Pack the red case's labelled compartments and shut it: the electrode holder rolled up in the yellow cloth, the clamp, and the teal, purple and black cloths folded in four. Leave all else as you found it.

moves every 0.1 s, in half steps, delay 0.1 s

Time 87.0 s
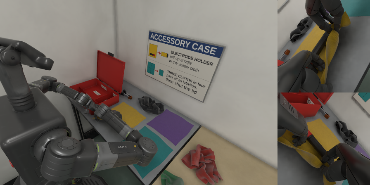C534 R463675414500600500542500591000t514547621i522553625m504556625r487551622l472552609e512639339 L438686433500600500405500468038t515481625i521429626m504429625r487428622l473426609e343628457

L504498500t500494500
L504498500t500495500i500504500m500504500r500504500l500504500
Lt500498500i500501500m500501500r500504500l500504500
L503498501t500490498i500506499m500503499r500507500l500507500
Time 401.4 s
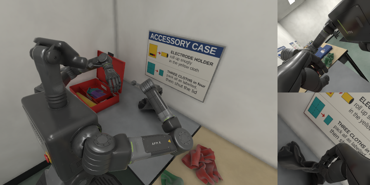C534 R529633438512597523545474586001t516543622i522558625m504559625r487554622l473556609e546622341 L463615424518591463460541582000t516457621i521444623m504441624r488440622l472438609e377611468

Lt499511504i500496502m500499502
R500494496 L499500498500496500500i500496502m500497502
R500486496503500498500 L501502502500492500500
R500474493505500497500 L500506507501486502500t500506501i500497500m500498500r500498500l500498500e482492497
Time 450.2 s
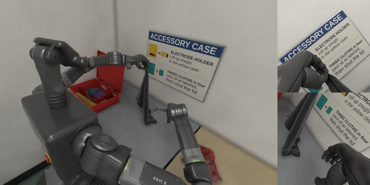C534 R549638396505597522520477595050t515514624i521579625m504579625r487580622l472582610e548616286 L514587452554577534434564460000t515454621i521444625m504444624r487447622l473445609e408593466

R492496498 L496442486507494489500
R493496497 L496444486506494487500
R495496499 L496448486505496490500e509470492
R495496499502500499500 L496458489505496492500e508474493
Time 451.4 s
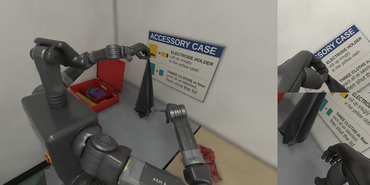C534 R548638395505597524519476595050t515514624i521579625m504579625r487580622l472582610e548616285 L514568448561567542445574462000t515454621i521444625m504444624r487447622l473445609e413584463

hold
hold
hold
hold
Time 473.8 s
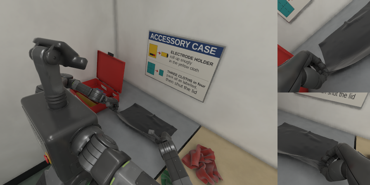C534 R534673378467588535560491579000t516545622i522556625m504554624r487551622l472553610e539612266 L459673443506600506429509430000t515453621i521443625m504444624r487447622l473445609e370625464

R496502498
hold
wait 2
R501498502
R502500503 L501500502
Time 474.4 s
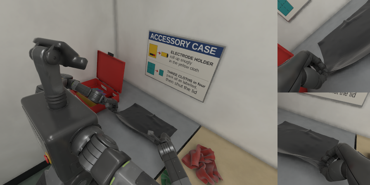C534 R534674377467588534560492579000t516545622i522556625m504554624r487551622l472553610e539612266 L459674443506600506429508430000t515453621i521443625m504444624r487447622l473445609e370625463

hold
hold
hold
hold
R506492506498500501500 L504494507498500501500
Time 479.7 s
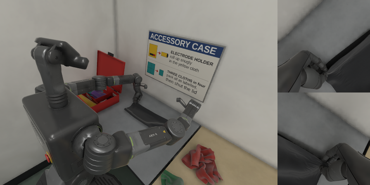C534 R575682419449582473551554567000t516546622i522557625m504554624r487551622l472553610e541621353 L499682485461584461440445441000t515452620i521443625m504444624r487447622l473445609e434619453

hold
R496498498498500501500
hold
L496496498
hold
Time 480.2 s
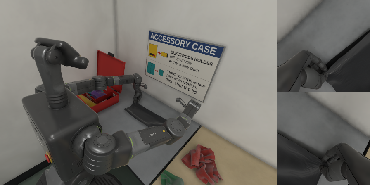C534 R575682419448581473550555567000t516546622i522557625m504554624r487551622l472553610e541621354 L499682485461584462440445441000t515452620i521443625m504444624r487447622l473445609e434619453

hold
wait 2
R497496499t501510496i498490496m500497499 Lt501494498i500508497
R497494499t500501499i499495498m500501500r500504500l500504500 L497496499t500503501i500503499m500499500r500497500l499497500
Rt499491502i499501500m500505501r500508500l500505500 L497494499t500511503i500499500m500497501r500494500l500494500
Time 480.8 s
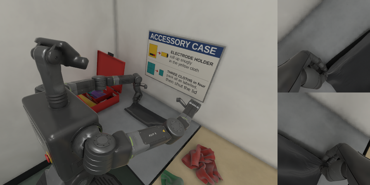C534 R575682419448581473550555567000t516546622i521557626m504554624r487551622l472553610e540621354 L499682485461584462441445441000t515452621i521443625m504444624r487447622l473445609e434619453

R496494498t499489503i500501500l500506500 Lt500514504i500497500m500496501r500493500l500494500
R498494497t500485503i500506500m500507501r500508500l500506499 Lt500516503i500494500m500494501r500493500l500493500
R499494498t500493501i500503500m500502500r500503500l500505500 L497496499t500508501i500496500m500497500r500497500l500497500
R497494499t500493500i500506500m500506500r500506500l500508500 L497494499t500507500i500495500m500495500r500495500l500494500
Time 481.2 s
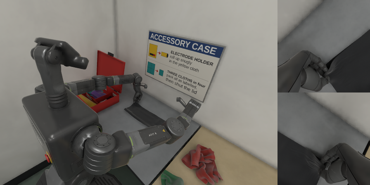C534 R575682419448581473550555567009t515535624i521559625m504560625r487559622l472559609e541620354 L499681486461584462440445441010t515465624i521440625m504440625r487440622l473438609e434619453

R496494500t500500499i500501500m500501500r500502500l500504500 Lt500502500i500498500m500498500r500497500l500497500
Rt500495500i500506500m500506500r500507500l500507500 L497496499t500505500i500495500m500495500r500494500l500494500
R496494498t500498500i500502500m500502500r500502500l500502500 L497496499t500502500i500497500m500497500r500497500l500497500
Rt500493500i500507500m500507500r500507500l500507500 L499494498t500506500i500494500m500494500r500494500l500494500
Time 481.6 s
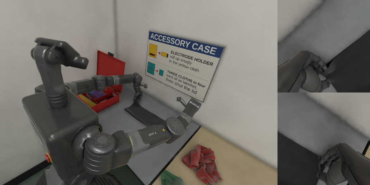C534 R575681419448581473550555567019t515530624i521564625m504564625r487565622l472566609e540620355 L499681486461584462440445441021t515471624i521435625m504435625r487435622l472433609e434618453

R499494498t500498500i500502500m500502500r500501500l500502500 Lt500502500i500498500m500498500r500498500l500498500
Rt500493500i500507500m500507500r500506500l500507500 L497496499t500506500i500494500m500494500r500494500l500494500
R497494499t500498500i500502500m500502500r500502500l500502500 L497496499t500503500i500498500m500498500r500498500l500498500
Rt500493500i500507500m500507500r500507500l501507500 Lt500507500i500494500m500494500r500494500l500494500
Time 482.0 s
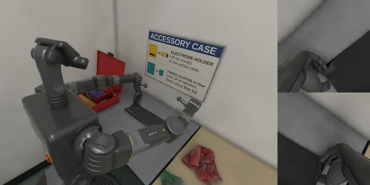C534 R575681420448581473550555567030t515525624i521569625m504569625r487570622l472572609e540620355 L499681486461584462440445441031t515476624i521430625m504430625r487430622l472428610e435618453

R496494498t500498500i500501500m500501500r500502500l501501500 L499494498t500503500i500498500m500498500r500498500l500498500
Rt500493500i500506500m500506500r500507500l500506500 Lt500506500i500494500m500494500r500494500l500494500
R496494498t500498500i500501500m500501500r500502500l500501500 Lt500502500i500498500m500498500r500498500l500498500
Rt500493500i500507500m500507500r500506500l500507500 L497496499t500507500i500493500m500493500r500493500l500494500
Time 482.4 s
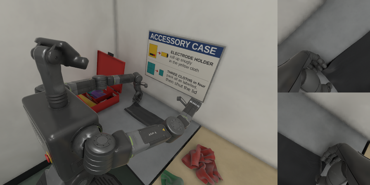C534 R575680420448581473550555567040t515519624i521574626m504574625r487575622l473577609e540619355 L500680486461584462441445441041t515481624i521425625m504425625r487425622l472422610e435618452

R497494499t500498500i500502500m500502500r500501500l500501500 Lt500502500i500498500m500498500r500498500l500498500
Rt500493500i500507500m500507500r500506500l500506500 L499494498t500507500i500493500m500493500r500493500l500493499
R497494499i500505500r500505500l500505500
L497496499
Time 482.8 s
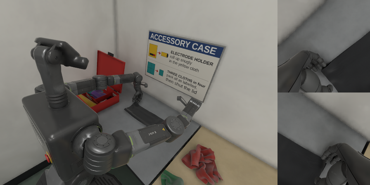C534 R575680420448581473550555567051t515514624i521580626m504580625r487580622l472582610e540619355 L500680486461584462441445441052t515487624i521420625m504420625r487419622l472417610e436617452

R496496498
hold
L496496498
R500488493502500499500 L495488499
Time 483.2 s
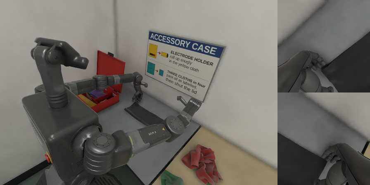C534 R575679420448581473550555567059t515510624i521584626m504584625r487584622l472587610e540619355 L500680487461584462440445441060t515491624i521416625m504416625r487415622l472413609e436617452

R504478491503500498500 L492480502501500497500t500501500i500499500m500499500r500499500l500499500
R509468488502500496500 L491470505502500496500
R512460486504500495500 L490462506504500495500t500502500i500498500m500498500r500498500l500498500
R510454482505500497500 L489458504504500495500e476478519
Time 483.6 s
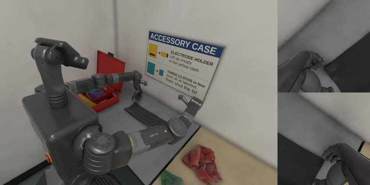C534 R578674418450583474552552568059t515510624i521584626m504584625r487584622l472587610e543618350 L499674488463585463439447440062t515492624i521415625m504415625r487414622l472412609e432616455

R505452478507502496500 L488458503504502495500t500502500r500498500l501501501
R495452477511502496500e529492436 L491458496504506495500m500499500l501501501
R486454476519502496500 L494458490505510492500i500499500l500499500
R477454474521500497500 L497460483506512491500
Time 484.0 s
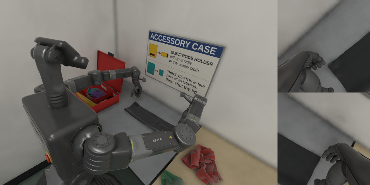C534 R578666414453586480554546571059t515510624i521584626m504584625r487584622l472587610e548617341 L498667488464587467436451441065t515493624i521414625m504413625r487412622l473411609e427612459

R472454473521500497500 L498462480506514491500m500499500
R470456474520502495500 L497464479506514491500
R471456475521502497500 L497464479506514491500t500501500i500499500r500499500
R470458474521500497500 L499464479505514490500
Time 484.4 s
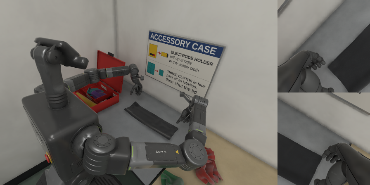C534 R573657410456590494556533576059t515510624i521584626m504584625r487584622l472587610e552618323 L498660484467591475427458445066t515493624i521413625m504412625r487412622l472410609e420611462

R470456474521500497500 L499466479505516490500
R471458475519500496500 L499468479506514491500
R473462479517502497500 L498470480505512492500m500499500
R478470483515502498500 L498474485503510493500
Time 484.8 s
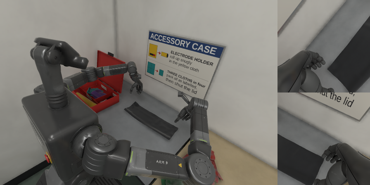C534 R567648405459591509557518580059t515510624i521584626m504584625r487584622l472587610e552618307 L498652480471594483419467452067t514494624i521412625m504412625r487411622l472410609e415609464

R483476487511500498500 L497480490502508496500
hold
R496494498
R497498499500500500500
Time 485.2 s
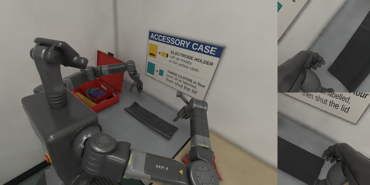C534 R565645403460591513558514581059t515510624i521584626m504584625r487584622l472587610e552618303 L498650479472595485417469455067t514494624i521412625m504412625r487411622l472410609e414608465

hold
hold
L502500492501506497500
L506502487500512496500
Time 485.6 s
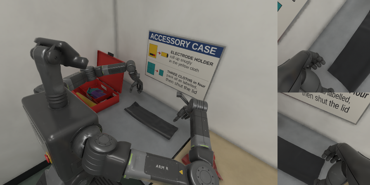C534 R565645403460591513558514581059t515510624i521584626m504584625r487584622l472587610e552618303 L498650478473595485416469456067t514494624i521412625m504412625r487411622l472410609e414609465

L509508480499518494500
L513510476500520493500
L516512472500524493500e503508498
L519512470499528491500e505508497
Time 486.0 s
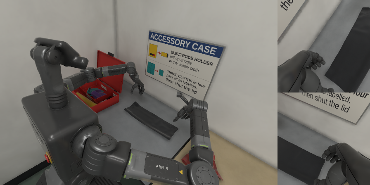C534 R565645403460591513558514581059t515510624i521584626m504584625r487584622l472587610e552618303 L501652474475596489410472466067t514494624i521412625m504412625r487411622l472410609e414610464

L519512470499528491500
L519512470499528491500
L516514469499528491500
L516514469499528491500
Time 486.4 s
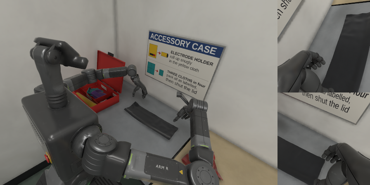C534 R565645403460591513558514581059t515510624i521584626m504584625r487584622l472587610e552617303 L506656467479598493403479488067t514494624i521412625m504412625r487411622l472410609e415614464

L516512469499526491500
L519512470499528491500
L519512470499528491500
L519514470498528492500
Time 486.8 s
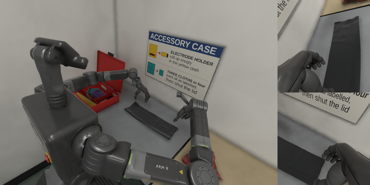C534 R565645403460591513558514581059t515510624i521584626m504584625r487584622l472587610e552617303 L511659461484599497402484508067t514494624i521412625m504412625r487411622l472410609e418617462

L516514469498528492500
L516512469499528491500
L516512469499528491500
L519512470499526491500
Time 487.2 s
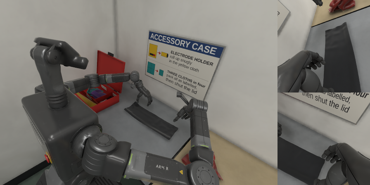C534 R565645403460591513558514581059t515510624i521584626m504584625r487584622l472587610e552617303 L515662455489599499405490528067t514494624i521412625m504412625r487411622l472410609e421621460

L517512471499526491500
L518514468499528491500
L517514471499528491500
L517512471498528489500
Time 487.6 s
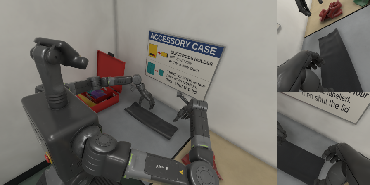C534 R565645403460591513558514581059t515510624i521584626m504584625r487584622l472587610e552617303 L519665449494600500411495545067t514494624i521412625m504412625r487411622l472410609e424623458

L517518474499528491500
L517526474498526492500e526512482
L516540476499520494500
L515552482501514497500
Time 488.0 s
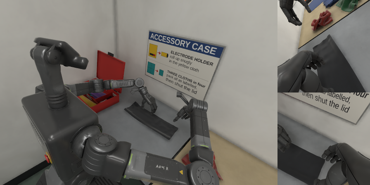C534 R565645403460591513558514581059t515510624i521584626m504584625r487584622l472587610e552618303 L524671443501600499421501562067t514494624i521412625m504412625r487411622l472410609e430627453

L511558487500510500500
L506554491499506498500
L501544495
L499534498
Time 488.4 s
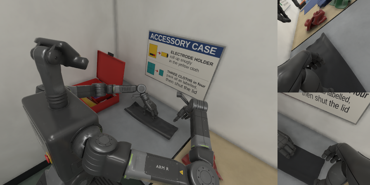C534 R565645403460591513558514581059t515510624i521584626m504584625r487584622l472587610e552618303 L526683441501600499425502566067t514494624i521412625m504412625r487411622l472410609e433632449

L497518499
hold
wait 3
L497496502
hold
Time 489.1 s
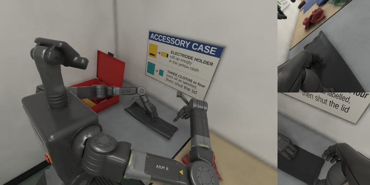C534 R565645403460591513558514581059t515510624i521584626m504584625r487584622l472587610e552618303 L526685441501600499425502566067t514494624i521412625m504412625r487411622l472410609e433633448

hold
L498498501
hold
L497496499500502500500
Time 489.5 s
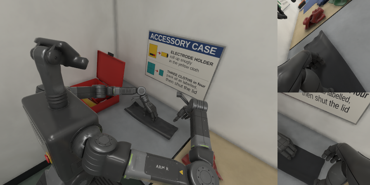C534 R565645403460591513558514581059t515510624i521584626m504584625r487584622l472587610e552618303 L526685441501600499425502566067t514494624i521412625m504412625r487411622l472410609e434633448

L497496499
L497500499
L497504499
L497506499
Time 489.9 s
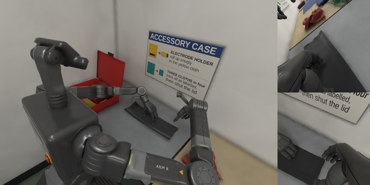C534 R565645403460591513558514581059t515510624i521584626m504584625r487584622l472587610e552618303 L526686441501600499425502566067t514494624i521412625m504412625r487411622l472410609e434633448

L497504499
L497504499
L497504499
L497506499
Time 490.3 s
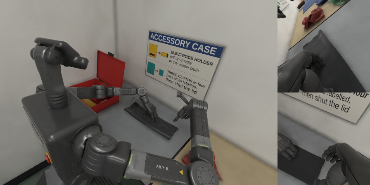C534 R565645403460591513558514581059t515510624i521584626m504584625r487584622l472587610e552618303 L527687441501600499425502566067t514494624i521412625m504412625r487411622l472410609e434634447

L497506499t501501500
hold
hold
hold
L496506500
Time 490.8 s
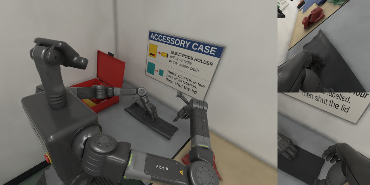C534 R565645403460591513558514581059t515510624i521584626m504584625r487584622l472587610e552618303 L527687441501600499425501566068t515495624i521412625m504412625r487411622l472410609e434634447

hold
Lt501500500
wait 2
L497486499500500500500m501500501
L496470500500498500500
L486452504500496500500
L470444509501492502500t500499500
L454440516502484503500m499501499
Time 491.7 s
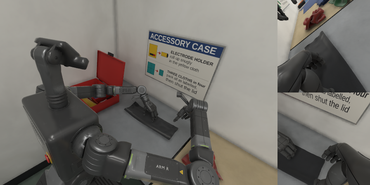C534 R565645403460591513558514581059t515510624i521584626m504584625r487584622l472587610e552618303 L525680442500600500424500565068t516495624i521412625m505412626r487411622l472410609e431631451

L440442520502476503500t499498500i500501500m499500499r500501500l500501500
L430448523500474504500m499501499
L427452526500472504500t500498500r500502500e423478539
L427452526500472504500t500499500i500501500m500501500l499496499e424474537
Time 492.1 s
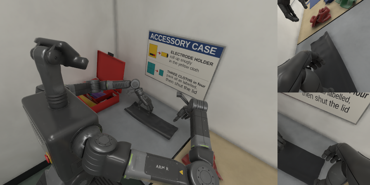C534 R565645403460591513558514581059t515510624i521584626m504584625r487584622l472587610e552618303 L515670446498600501416498554066t515494624i521413625m504412625r487412622l473413610e420629458

L427452526502472503500t500499500i500502500m500502500l499497499
L425454527502474503500l499497499
L425450527500472504500t500499500r500501500l500501500
L424452525500472504500t500499500
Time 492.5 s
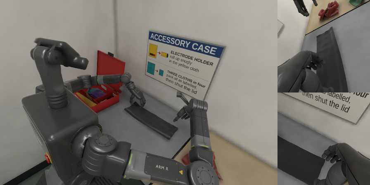C534 R565645403460591513558514581059t515510624i521584626m504584625r487584622l472587610e552618303 L497660452495600502406495533063t515493624i521415625m504414625r487413622l472411609e399623466

L425454527500472504500i500501500r500502500l500502500
L424458529500474504500t500498500m500501500l500501500
L424462532502474503500i500502500m500502500l500501500
L423470535503472505500t500495500i500503500m500501500
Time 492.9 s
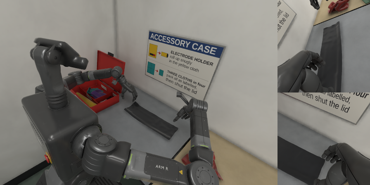C534 R565645403460591513558514581059t515510624i521584626m504584625r487584622l472587610e552618303 L482651458493600501401492514061t515491624i521415625m504415625r487415622l472413609e384618467

L422478538506470506500t500498500i500501500m500502500r500501500l500501500
L422484540505470504500
L421486543505470504500i500501500r500502500l500501500e427476488
L421488543505470504500i500501500
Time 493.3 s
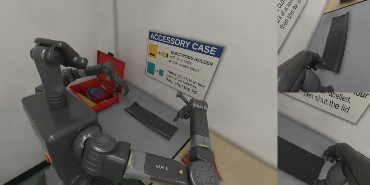C534 R565645403460591513558514581059t515510624i521584626m504584625r487584622l472587610e552618303 L468647465490599502401490494057t515489624i521417625m504417625r487416622l472414609e373615466

L423486542506470506500l500501500
L420488541506470506500t500499500m500501500
L421486543505470504500i500501500m500502500r500501500l500501500
L421488543505472504500t500495500i500502500m500501500
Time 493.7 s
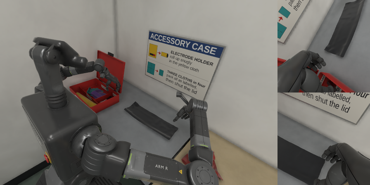C534 R565645403460591513558514581059t515510624i521584626m504584625r487584622l472587610e552617303 L449644475486599503406487470056t515488624i521418625m504418625r487417622l472416609e355610461

L423488542507472503500t500499500m500502500r500502500l500501500
L423490542508470505500t500496500i500502500m500501500
L425494545506470506500t500501500i500501500l500501500
L429504550505474504500
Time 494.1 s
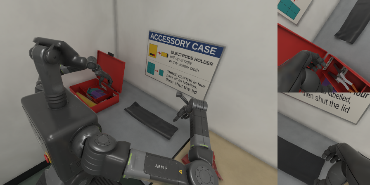C534 R565645403460591513558514581059t515510624i521584626m504584625r487584622l472587610e552617303 L435642483483598504413487452051t515486624i521420625m504419625r487419622l472417610e346607457

L434512554505480504500t500501500r500501500
L436520557506482506500m500501500
L437526559506484506500t500499500l500501500
L440528559506484506500t500496500i500502500
